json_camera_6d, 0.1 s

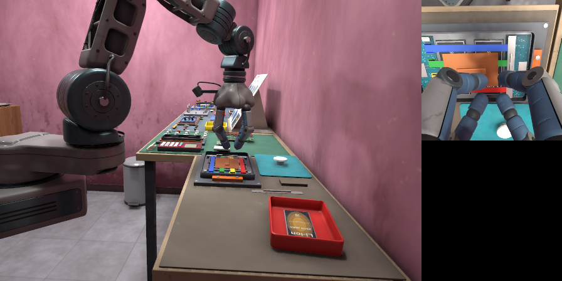R 58 4 784, -2 98 22, 75 -13 65, 24, tips 0 -20 158, 25 0 160, 0 22 159, -20 0 157. Base. Camera 240, 3 -98 -21
{"arm": {"position": [0.058, 0.004, 0.784], "rotation": [-0.664, -0.175, 0.727, 0.747, -0.131, 0.652], "gripper": 0.024, "thumb": [0.000, -0.020, 0.158], "index": [0.025, 0.000, 0.160], "middle": [0.000, 0.022, 0.159], "ring": [-0.020, 0.000, 0.157]}, "base": [0.000, 0.000, 0.000]}

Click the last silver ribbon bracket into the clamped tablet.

{"arm": {"position": [0.080, 0.010, 0.741], "rotation": [-0.664, -0.175, 0.727, 0.747, -0.128, 0.652], "gripper": 0.022, "thumb": [0.000, -0.020, 0.158], "index": [0.021, 0.000, 0.158], "middle": [0.000, 0.021, 0.158], "ring": [-0.021, 0.000, 0.157]}, "base": [0.000, 0.000, 0.000]}
